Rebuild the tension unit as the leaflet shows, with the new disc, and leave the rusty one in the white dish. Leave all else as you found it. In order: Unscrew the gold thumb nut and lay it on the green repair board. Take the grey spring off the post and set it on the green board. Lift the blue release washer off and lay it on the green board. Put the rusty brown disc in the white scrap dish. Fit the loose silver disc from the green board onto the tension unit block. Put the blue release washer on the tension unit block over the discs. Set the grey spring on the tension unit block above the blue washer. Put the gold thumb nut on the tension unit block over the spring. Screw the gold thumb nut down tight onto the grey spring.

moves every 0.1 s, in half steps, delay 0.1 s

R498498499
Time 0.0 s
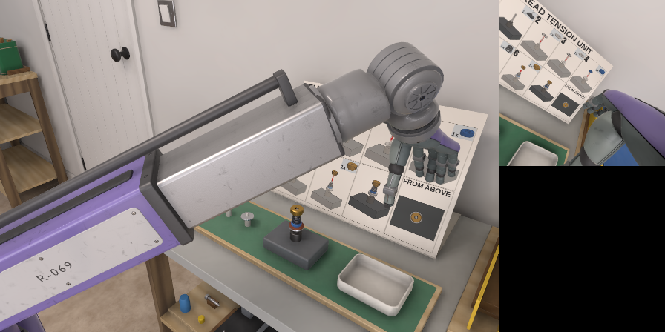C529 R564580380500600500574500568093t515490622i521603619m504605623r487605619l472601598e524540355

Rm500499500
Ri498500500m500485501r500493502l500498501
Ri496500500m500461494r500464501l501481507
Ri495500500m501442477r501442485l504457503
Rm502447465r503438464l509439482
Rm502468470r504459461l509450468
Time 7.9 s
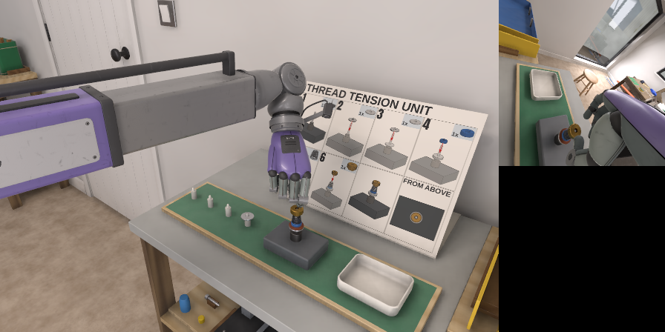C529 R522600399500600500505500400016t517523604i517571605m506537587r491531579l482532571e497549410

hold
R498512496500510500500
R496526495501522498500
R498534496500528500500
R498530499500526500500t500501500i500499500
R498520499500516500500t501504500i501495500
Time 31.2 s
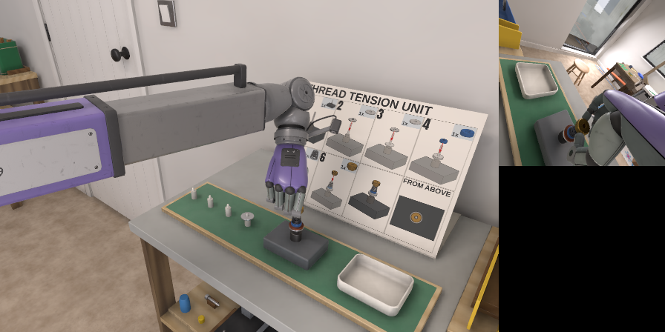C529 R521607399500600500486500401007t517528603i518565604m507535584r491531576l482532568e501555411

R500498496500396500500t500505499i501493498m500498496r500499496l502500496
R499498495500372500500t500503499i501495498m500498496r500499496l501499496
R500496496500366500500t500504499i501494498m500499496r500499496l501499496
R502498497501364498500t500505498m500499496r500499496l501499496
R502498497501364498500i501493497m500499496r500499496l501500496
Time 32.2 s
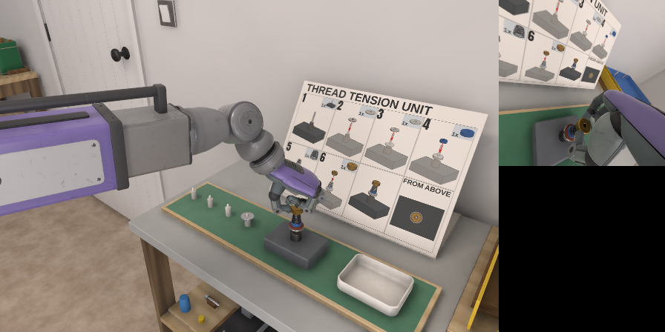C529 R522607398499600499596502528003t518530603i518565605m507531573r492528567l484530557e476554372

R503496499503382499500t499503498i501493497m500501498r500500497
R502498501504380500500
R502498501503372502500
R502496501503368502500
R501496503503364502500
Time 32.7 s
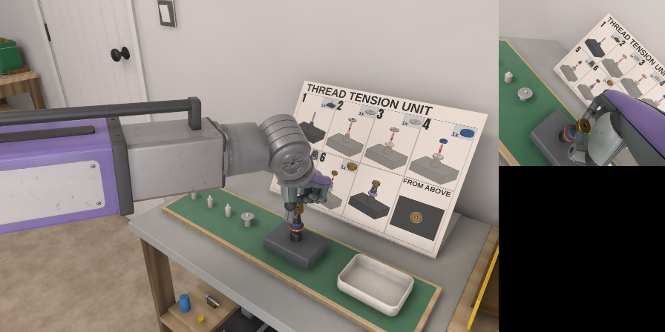C529 R522607398500600498527501596003t518530604i518565605m507532570r492528565l483531556e498555362

R501496503503364502500
R499496502502364501500
R499496502501364503500
R497496501501366503500t499503499i501494498m500500499
R497496501500396504500t499501499i500497499r500500499
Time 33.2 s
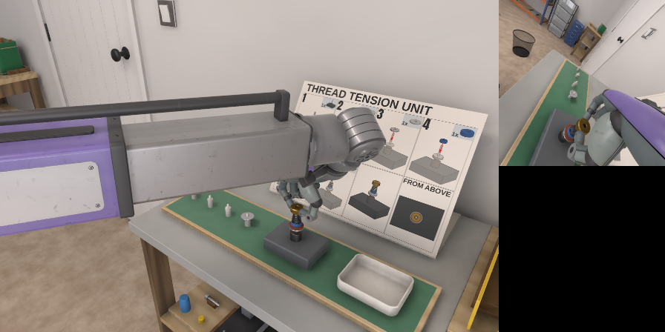C529 R522607399501600500425501567003t518530604i518565605m507532570r492528565l483531556e523555376

R497496501499446502500t500499500i500500499m500500501r500500501l499500500
Ri500501500m500500501r499500500l500500499
Rt500499500r500500499l501500500
R499498497499502502500t500499500i500501500r500500499l501500500
Rt500498500i500502500
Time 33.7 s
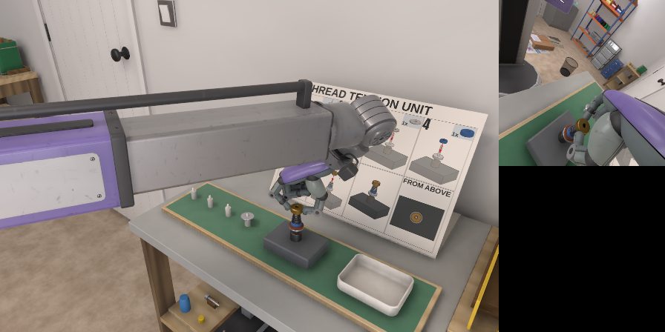C529 R522607399500600500407500537006t518529604i518566605m507532571r492528565l483531556e526555382

R501498498500532500500t499495501i499505500
R501498498500576500500t499496500i499504500
R499498497500614500500m500501507r500500503l499500502
R500498496500630500500m500502509r499503507l499500507
R500498496501634498500m499503510r500502509l499500511
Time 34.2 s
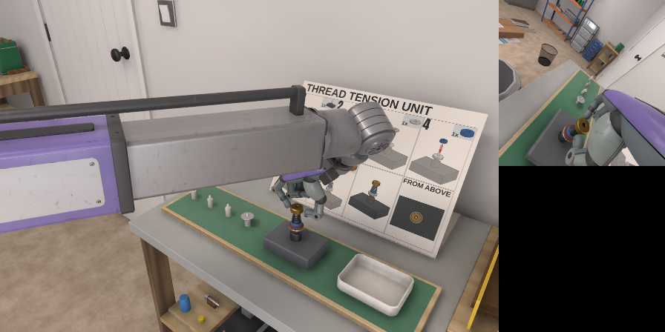C529 R522607399500600499438501579013t518524604i517571605m507533574r492528566l483531557e517555369

R499496495501636498500t500501500m499503509r500502509l499501509
R499496495501636498500m500501503r500501503l500500504
R498496496501636498500m500501503r500501504l500501505
R498498496502632497500i500499500m500501503
R498496496500624496500l500501502
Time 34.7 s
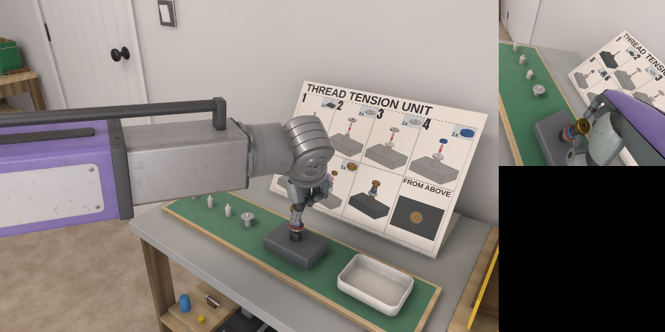C529 R522607398498600499545502590014t518525604i517571605m506535583r492531576l482532568e489555363

R497496498500618496500l500501502
R497496498499618497500m500500502
R496496500499620497500
R498496499498624496500l500500501
R500496500498632496500
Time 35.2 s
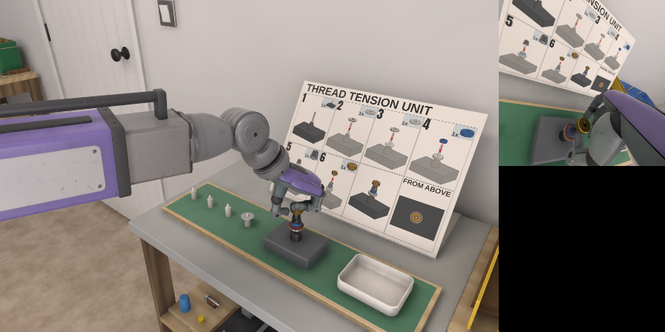C529 R521607398498600500599502512013t518525604i517571605m506536587r492531578l482533570e474554379

R500496500497634498500
R499496502498636499500
R499496502498636499500
R499498502497636501500t500502500i500498500
R499498502497638501500t500505500i501495500
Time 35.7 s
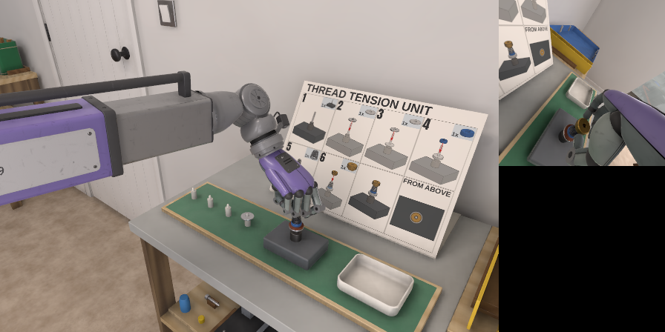C529 R521607398500600502555501416013t518525604i517571605m506536587r492531578l482532571e486555404

R499496502496628502500
R500496500496584502500i501495500
R501496498498538503500t500501500i500499500
Rt500499499i500497499m500500499r500500499l501500500
R499498497500502500500t501502498i501495497m500499497r500499496l501499497
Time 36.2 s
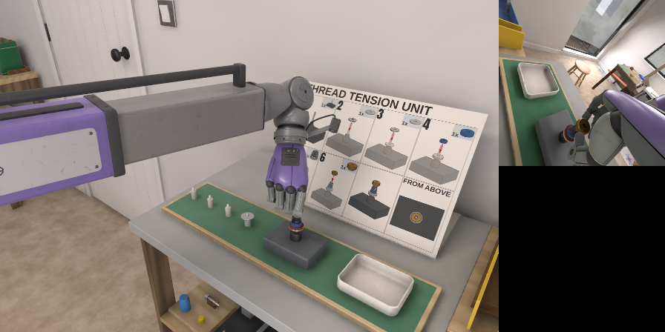C529 R521607399500600500486500401008t517529605i518567606m506536587r492531578l482532571e502555411

Rt501505497i501493496m500498496l501499496
Rm500498496r500499496l502499496
Rt501507498i501493497m500498496r500499496l502499496
R498496499500474500500t500503499i500496499m500498496r500499496l501500496
R499496497502430501500i500497499m500499496r500499496l501499496
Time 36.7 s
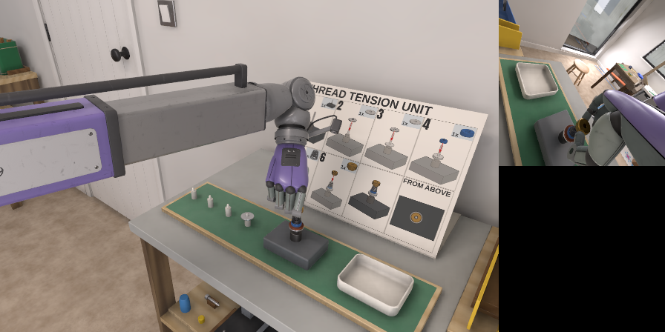C529 R521607399500600500487500401005t518529604i518565605m506533582r492530574l483531565e501555411

R499496497502394501500t500502499m500499496r500499496l500500498
R500498496500378500500i501495498r500499496l500500498
R500498496501374498500t499503499m500500497r500500496
R500498496501372498500i501494497m500500497r500500496l501500498
R500496496502372497500t499504498i501494497m500500496r500500496l501500498
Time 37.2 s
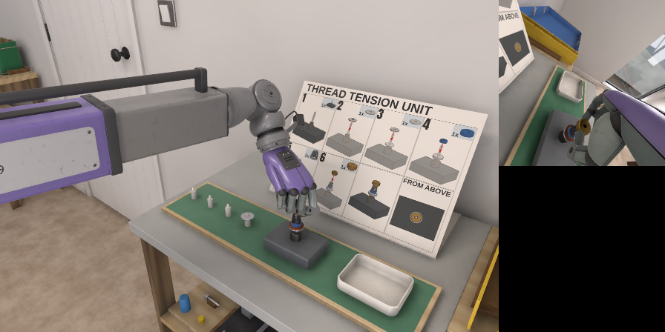C529 R521607398499600500569501427004t518530604i518565605m507532577r492529569l483531561e480555397

R502498497502374497500t499505498i501493497m500500496r500500496l501500498
R502496497502376497500m500500496l500500498
R502496497503376499500r499500497
R502496497503378499500t500505498m500500498r499500497
R504496498504380498500
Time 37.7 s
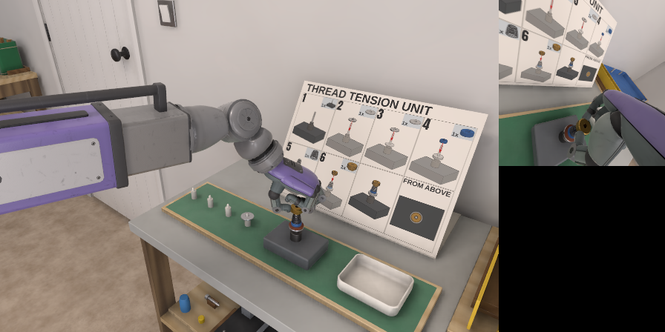C529 R522607398498600499597502522004t518530604i518565605m507532571r492529565l483531557e476554373

R504496498504380498500
R503496499503376499500
R502496501504374500500
R502496501504374500500
R502496501503374502500
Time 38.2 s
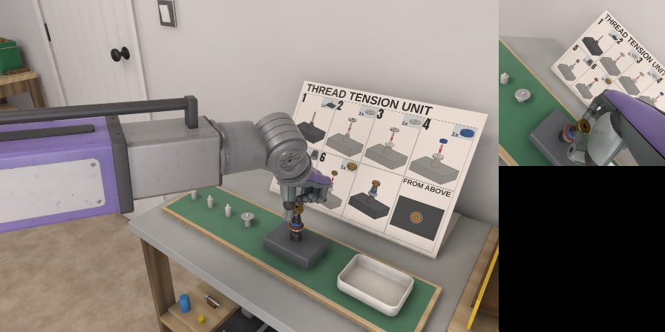C529 R522607399500600499533501594004t519530604i518565605m507532571r492529564l483531557e496554362

R502494501502374501500
R501494503502372501500
R499494502501372503500
R499492502501372503500
R499492502501372503500
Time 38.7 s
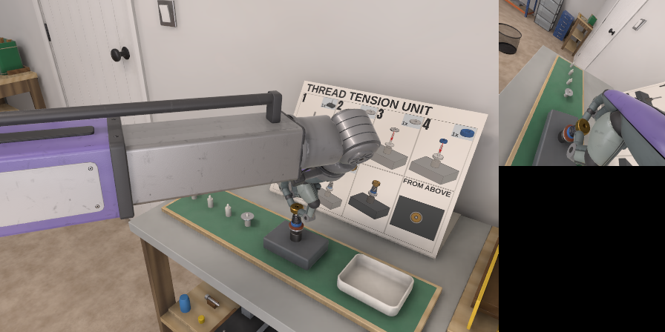C529 R522607399501600500435501576004t519530604i518565605m507532570r492529564l483531557e521554373

R497492501499392502500
R498494499498434503500
R498496499
hold
Rt498503498i501495497m500500499
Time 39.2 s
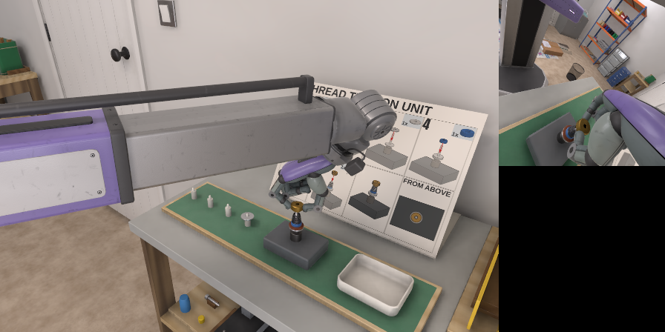C529 R522606399500600500403500525004t518530604i518565605m507532570r492529564l483531557e527554385

R498498499500500500500t498501499i501497499m500500501r500501499l501500501
R498494499m500500503r500501501l501500503
R498488499m500501505r500501502l501500504
R498480499l501500504
R498474499501500498500
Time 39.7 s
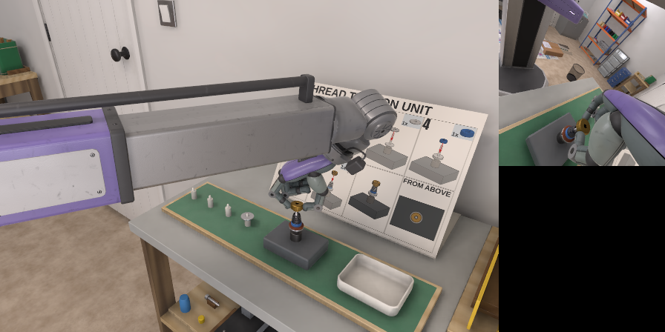C529 R522605399500600500403500525004t517530604i518566606m507533574r492529567l483531559e527553385

R489474507501506498500t500501499i500496498m500500502r500500501l501500503
R474478519500514500500
R452490537499524502500t500502499i500496498
R436502552500530500500
R422512563500536500500t501503499l500501501
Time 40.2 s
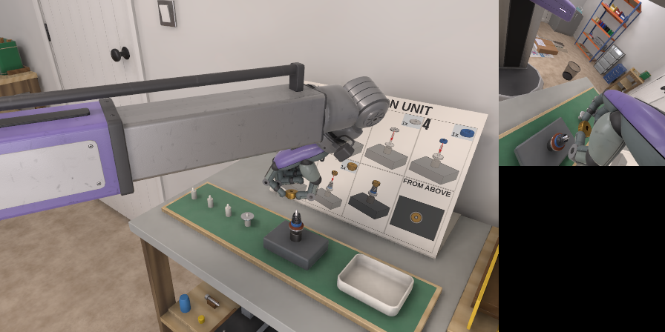C529 R516601404500600500407500536003t517530604i518564605m507533576r492530569l483530561e519550387

R415516568500540500500i501495498r499500498l500501500
R414520569502542501500t500504499m500500498r499500497l500501499
R414522569503542499500t500504498i501494497m500500497r500499496l501500498
R416524569503542499500t500505498i501493497m500499496r500500496l501500498
R415524568502544501500t500506497m500500496r500500496l501500498
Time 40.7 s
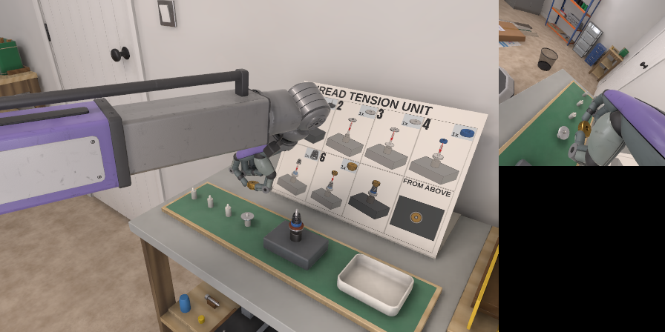C529 R496606421500600500423500564002t517531604i518564605m507533574r492529567l483531559e496554393

R414528569502544501500r500500496
R415528568503544499500m500500498
R416530569501542498500l501500500
R418532567501542498500
R423532561502538501500
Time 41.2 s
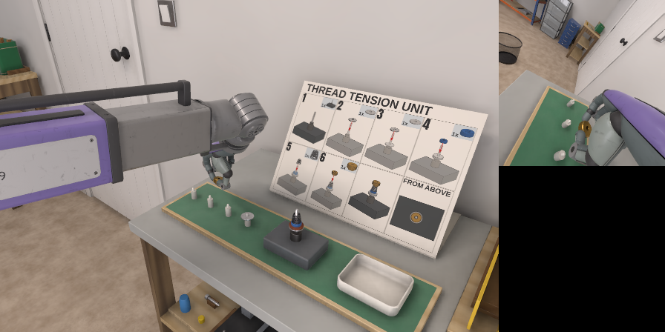C529 R475613438500600499451501587002t517532604i518564605m507533570r492529564l483531557e472560400

R433532553503534499500
R451528538503526499500
R467522527501520498500
R483514513
Rt501503499i501495498
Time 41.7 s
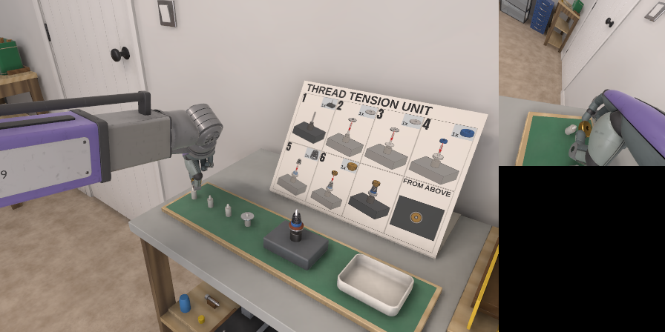C529 R463620448500600499473501596001t517532604i518564605m507533570r492529564l483531557e457565404

R498500499502502501500t501501499i501497498m500500501r499500499
R499498497t500501499m500500503r499501501l501500503
Rm500500504r499501502l501500504
R502498497m500501504r500500502l501500504
R502500497
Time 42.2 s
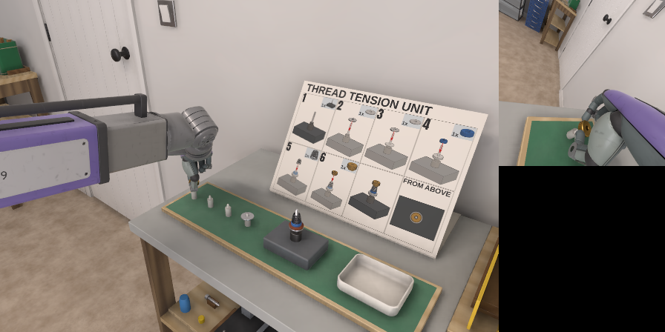C529 R462620449500600500474500597002t518531604i518564605m507532573r492530567l483531559e457566404

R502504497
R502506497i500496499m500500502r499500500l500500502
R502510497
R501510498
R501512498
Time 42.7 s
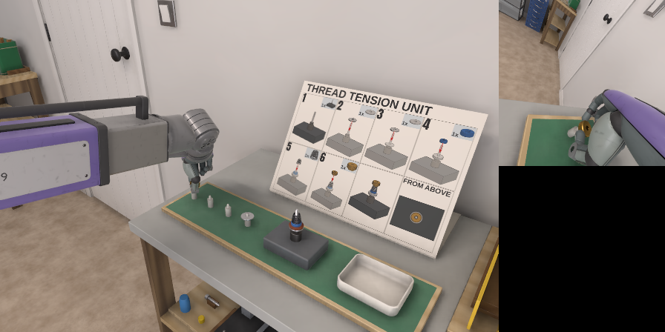C529 R463622448500600500474500597002t518531604i518564605m507533576r492529568l482531561e458567404

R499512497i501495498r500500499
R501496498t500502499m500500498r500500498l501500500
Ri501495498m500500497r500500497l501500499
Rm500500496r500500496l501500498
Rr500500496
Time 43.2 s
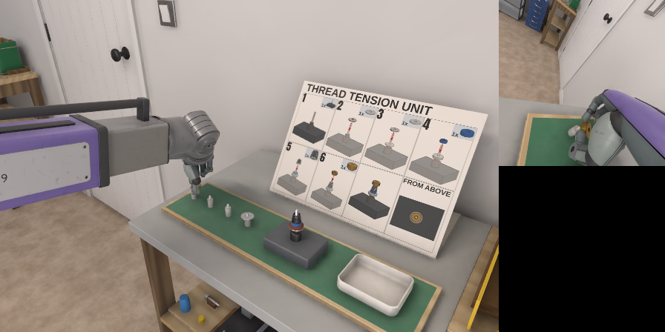C529 R463622448500600500474500597002t517532603i518564605m507533574r492529567l482530560e458567404

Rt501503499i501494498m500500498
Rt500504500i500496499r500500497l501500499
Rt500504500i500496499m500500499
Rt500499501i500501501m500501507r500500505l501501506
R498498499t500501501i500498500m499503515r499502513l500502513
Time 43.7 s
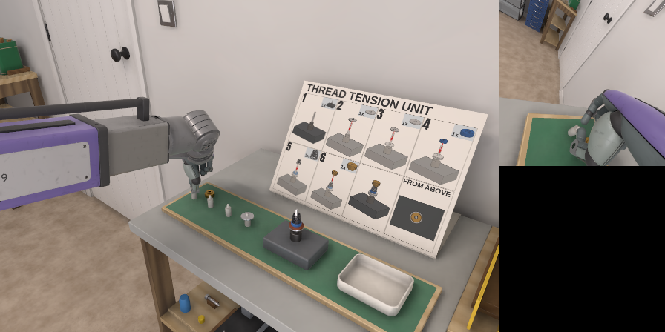C529 R463622448500600500474500597000t518536603i519556602m507533572r492529565l483530557e458567404

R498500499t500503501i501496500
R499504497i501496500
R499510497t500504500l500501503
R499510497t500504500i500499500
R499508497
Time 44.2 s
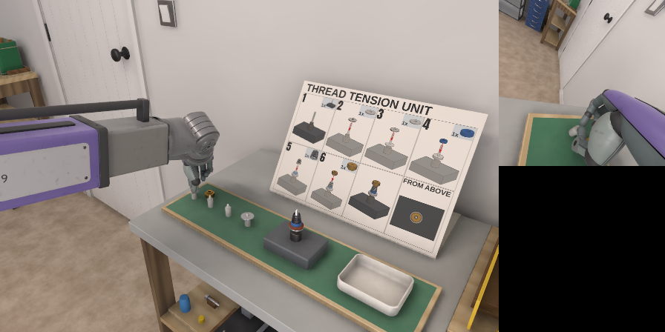C529 R463624448500600500474500597000t518539604i520553603m506536586r491531578l482532570e457569404

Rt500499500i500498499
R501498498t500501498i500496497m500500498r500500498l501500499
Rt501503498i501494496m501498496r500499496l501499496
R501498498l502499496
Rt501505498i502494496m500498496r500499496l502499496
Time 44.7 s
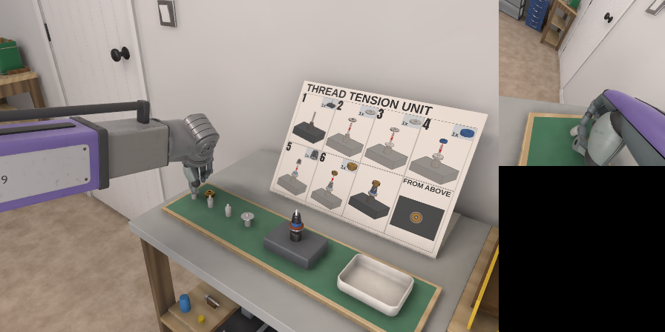C529 R462624448500600500474500597000t518540603i520553603m506535584r491531576l482532568e457569404

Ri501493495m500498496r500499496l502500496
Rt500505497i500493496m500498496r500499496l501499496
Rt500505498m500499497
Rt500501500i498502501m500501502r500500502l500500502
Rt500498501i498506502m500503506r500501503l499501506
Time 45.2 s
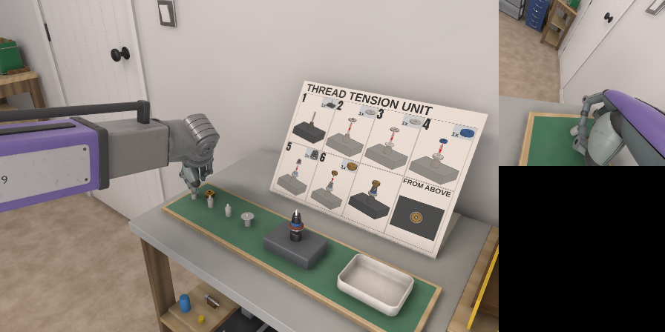C529 R463624448500600500474500597000t517540603i523549601m507532579r491529572l484530562e457569404

R500498500t500494501i497509503m500503507
R502496501t500493502i498508503r500501503
R503494499t501494500i499508502l500501502
R501492498t500493500i498507501r500501502l500501502
R501484498t500491500i498509501m500501501l500501502
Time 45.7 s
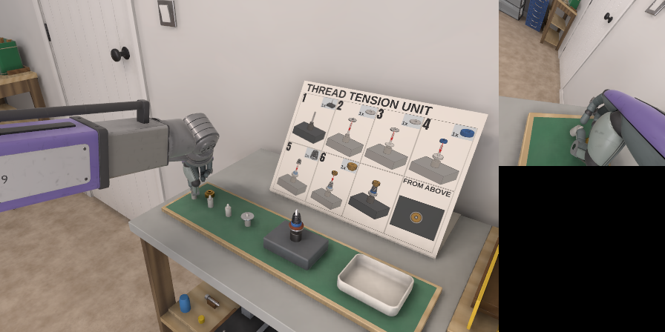C529 R463624448500600500474500597000t517533604i520560604m507536586r491531577l482531568e457568404

R501472498t499495500i498502500l500501502
R513456487500508500500t500497500i499502500l500501502
R528444473500520500500t500498499i499503500
R553440450500532500500
R574448435500538500500t500499500l500500501
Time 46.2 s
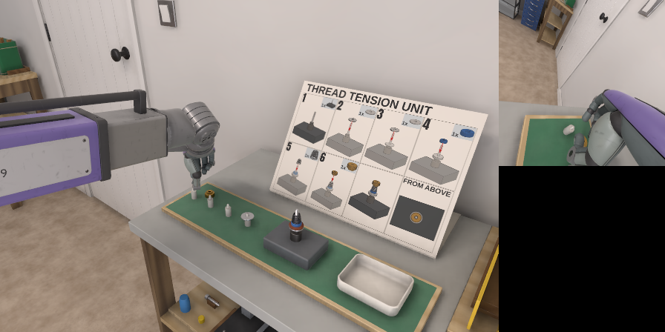C529 R466615445500600500482500598011t517526604i518567605m507536587r491532578l482533570e459560399

R589458423500540500500t500501500
R593468419500542500500
R593474419501542498500
R596478418499542497500
R596482418498542499500
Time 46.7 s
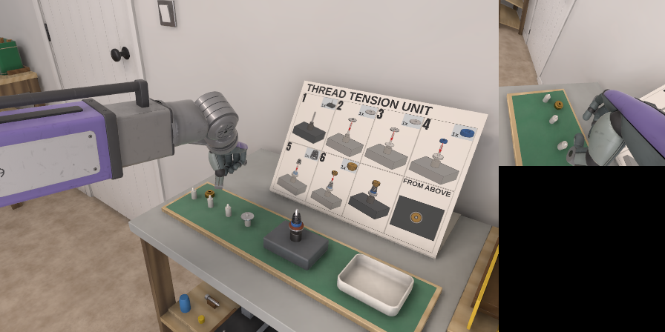C529 R488606427500600501516499599011t517527604i517569605m507536587r491532578l482532570e468553382

R597484416498542499500
R597488416498542499500
R597492416498542499500
R588496424500540500500
R577498434499534497500
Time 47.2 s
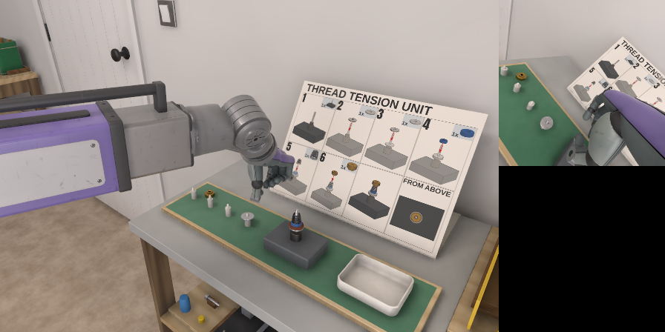C529 R511603408499600500549500587011t517527604i517569605m507536587r491532578l482532570e480551368

R559502449499526497500
R543506463498520499500
R524506479
hold
hold
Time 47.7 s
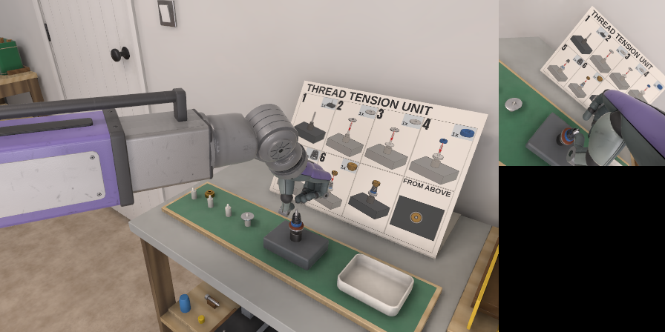C529 R523604398499600500563500577011t517527604i517569605m507536587r491532578l482532570e486552364

hold
hold
R498514499
R497530498
R497538498
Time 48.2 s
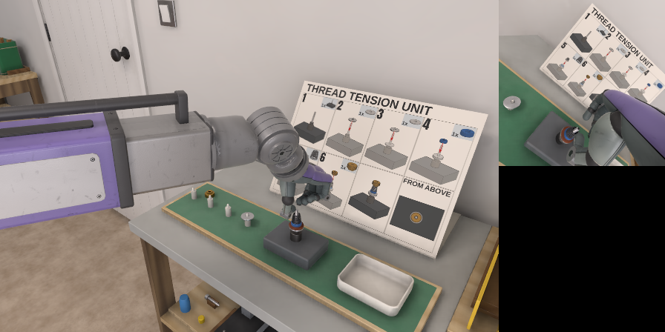C529 R523607398500600500563500578011t517527604i517569605m507536587r491532578l482532570e485554364

R498534499t500501500i500498500
R500524500t500505501i501495500
R500512500
R498504499501502498500t500504500i501495499
Ri500495499
